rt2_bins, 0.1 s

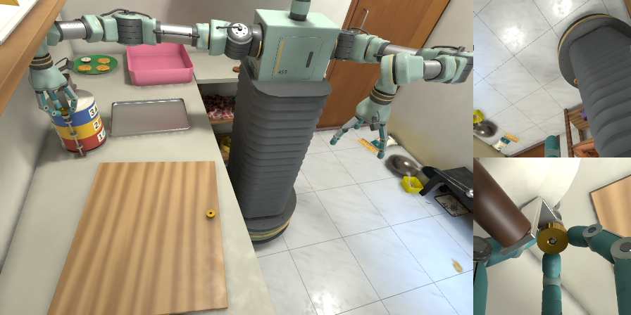R 206 -802 210, 0 0 -100, 85 53 0, 22, tips 0 -23 147, 19 12 147, -11 6 143. L 438 114 237, 0 0 -100, 0 -100 0, 142, tips 0 82 147, 71 -41 147, -71 -41 147. Base. Camera 987 -434 732, -70 20 -69, 18 98 10

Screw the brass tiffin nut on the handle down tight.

0 128 129 128 128 128 168 207 128 127 128 129 129 128 127 128 128 128 128 128 128 128 128 0 128 128 128 128 128 128 128 128 128 128 128 128
